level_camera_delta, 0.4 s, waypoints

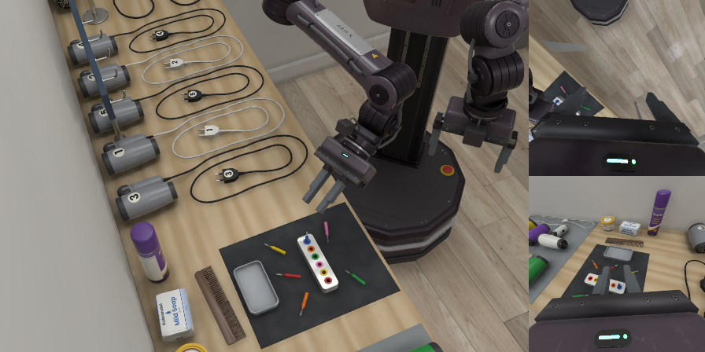R 59 926 660, -62 50 -60, -70 0 72, 24. L 338 842 696, 0 100 0, 92 0 -38, 110. Camera 1064, -3 79 62, 100 4 0

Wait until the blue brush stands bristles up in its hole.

R500499501500500500500 L500500500500500500500
